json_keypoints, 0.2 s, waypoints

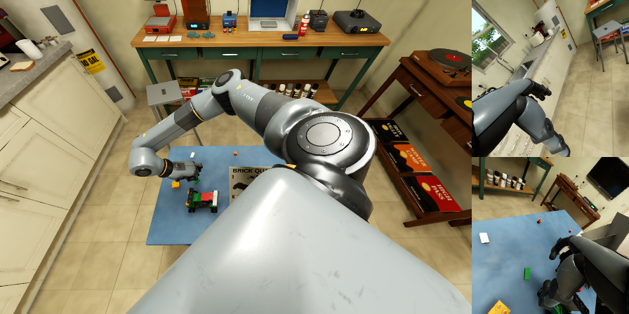R 440 -125 103, 0 3 -100, -45 -89 -2, 27, tips 17 17 107, 27 76 109, 6 44 74, -13 40 66. L 433 471 414, 1 0 -100, -100 0 -1, 96, tips 17 13 122, 29 -106 123, 6 -107 125, -18 -107 121. Base. Head -46 58. Camera 98 -50 719, 37 -39 -85, -72 -69 0
{"right": {"points": [440.3, -128.5, 222.7, 450.7, -104.3, 103.3, 429.7, -146.0, 102.2], "thumb": [17.3, 16.8, 107.5], "index": [26.6, 76.1, 109.2], "middle": [5.6, 44.0, 74.4], "ring": [-13.1, 40.3, 66.5]}, "left": {"points": [432.2, 470.8, 533.6, 375.3, 471.0, 413.0, 491.3, 470.7, 414.1], "thumb": [16.9, 12.7, 122.0], "index": [29.1, -106.0, 123.5], "middle": [5.6, -106.9, 124.6], "ring": [-18.0, -107.0, 121.0]}, "base": [0.0, 0.0, 0.000], "head": [-0.810, 1.007]}

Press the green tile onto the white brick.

{"right": {"points": [447.0, -140.9, 187.6, 453.2, -117.5, 67.7, 442.5, -163.4, 67.5], "thumb": [17.4, 17.1, 108.3], "index": [27.1, 75.8, 109.3], "middle": [5.6, 44.3, 74.1], "ring": [-13.3, 40.3, 66.1]}, "left": {"points": [432.0, 471.0, 533.4, 375.2, 471.1, 412.9, 491.1, 470.8, 414.0]}, "base": [0.1, 0.0, 0.000]}
